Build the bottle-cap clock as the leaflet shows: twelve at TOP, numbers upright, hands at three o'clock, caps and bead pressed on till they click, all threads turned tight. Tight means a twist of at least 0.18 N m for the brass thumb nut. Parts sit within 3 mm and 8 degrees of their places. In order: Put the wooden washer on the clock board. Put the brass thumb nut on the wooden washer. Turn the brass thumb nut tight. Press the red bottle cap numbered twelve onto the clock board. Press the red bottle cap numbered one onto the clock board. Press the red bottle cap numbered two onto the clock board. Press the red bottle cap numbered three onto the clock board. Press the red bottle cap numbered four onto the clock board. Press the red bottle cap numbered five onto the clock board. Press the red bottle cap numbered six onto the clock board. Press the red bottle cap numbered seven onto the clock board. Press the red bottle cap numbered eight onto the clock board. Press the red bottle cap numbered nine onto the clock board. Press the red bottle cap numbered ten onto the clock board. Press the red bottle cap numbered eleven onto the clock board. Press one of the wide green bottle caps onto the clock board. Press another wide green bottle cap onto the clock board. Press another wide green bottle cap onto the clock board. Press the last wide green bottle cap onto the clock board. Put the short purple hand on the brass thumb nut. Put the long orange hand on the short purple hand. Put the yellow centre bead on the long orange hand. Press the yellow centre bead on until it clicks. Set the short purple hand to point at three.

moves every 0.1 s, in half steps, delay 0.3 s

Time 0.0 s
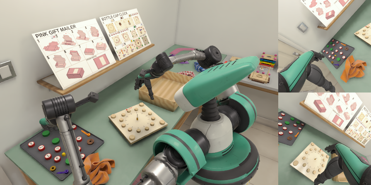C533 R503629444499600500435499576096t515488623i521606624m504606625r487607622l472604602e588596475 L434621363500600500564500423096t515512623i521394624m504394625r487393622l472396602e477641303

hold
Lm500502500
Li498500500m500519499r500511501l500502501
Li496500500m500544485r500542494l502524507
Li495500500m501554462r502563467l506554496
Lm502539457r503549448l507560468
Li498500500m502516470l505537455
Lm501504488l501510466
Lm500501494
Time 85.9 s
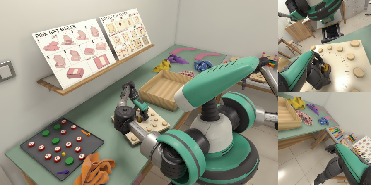C533 R664656510499600500517500599096t515488623i521606624m504606625r487607622l472604602e686658424 L497698469492598481408500540012t518472607i517435609m507455563r490457556l478458551e481645411

L500500500500468500500t500503500i500498499
L498500501500450500500t500503500i500497500e465498463
L498500501500434500500t499501499i499497500m500501504r500500503l501502502
L496498499500418500500i500498500m500500506r500501504l500501503
L497498497500408500500m500500506r500502507l500502506e438494412
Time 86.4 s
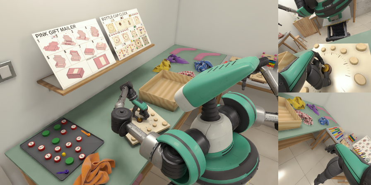C533 R664656510499600500517500599096t515488623i521606624m504606625r487607622l472604602e686658424 L497698469495598479402500522016t518476607i517433608m507455563r490457556l478458551e478645408

L496498499501404498500m500500506
L498498499501402498500m500501505r499500503l500500502e453480403
L499498498500400500500r500500502l501500502
L499498496502404501500r500500502
L499498496502422501500e487458442
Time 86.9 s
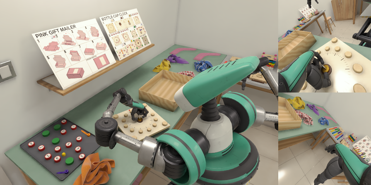C533 R664656510499600500517500599096t515488623i521606624m504606625r487607622l472604602e686658424 L496697470512598483421499438018t517476606i517430608m507457572r490459563l478461557e462642384

L501498498502444499500l500500501
L500500500500466500500
L500502500500484500500m500500501r500501501
L498500499500494500500
hold
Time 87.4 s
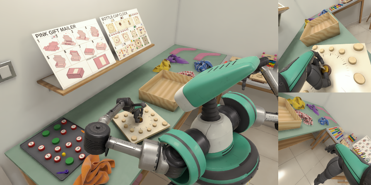C533 R664656510499600500517500599096t515488623i521606624m504606625r487607622l472604602e686658424 L497696470520598494471500404017t517476606i517430608m507457573r490459565l479461559e458634372

hold
hold
L499502498t500495500i500505500
L497504495
L497504495t499500500i500505500
Li501505500
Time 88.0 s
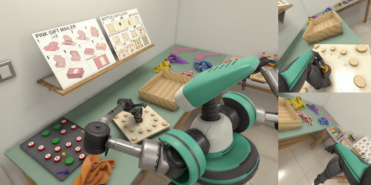C533 R664656510499600500517500599096t515488623i521606624m504606625r487607622l472604602e686658424 L497697470520598495475500403017t517476606i517430608m507457574r490460566l479461559e458633371

Lt500498499i501504498
Lt501489496i502511494m500500497r500500498l500500498
Lt502481492i503517489r500500497l501500497
L501498498500502500500t502480491i504519488m500500497r500500497
L500498500500510500500t502479491i504521488m500500497r500500497l501499498
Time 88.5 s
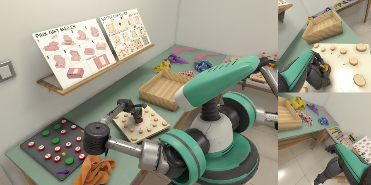C533 R664656511499600500517500599096t515488623i521606624m504606625r487607622l472604602e686658424 L496697469520598495475500403011t517473606i518436608m507457574r490460566l478461559e458633370

L500498500500520500500t502479490m500500497r500500497l501500498
L502498501502530501500m500500497r500500497l500500498
L502498501502536501500m500500497r500500497l500500498e503518520
L502498501500538500500
L501498502500540500500i503522486m500500497r500499497l500499498
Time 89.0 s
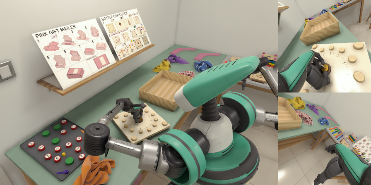C533 R664656510499600500517500599096t515488623i521606624m504606625r487607622l472604602e686658424 L496697469519598492465499406011t517472607i519436609m507457569r490460561l479460555e458635371

L501498502501540498500
L501498502502538499500
L502498501502524501500m500499498r499499499l500499499
hold
hold
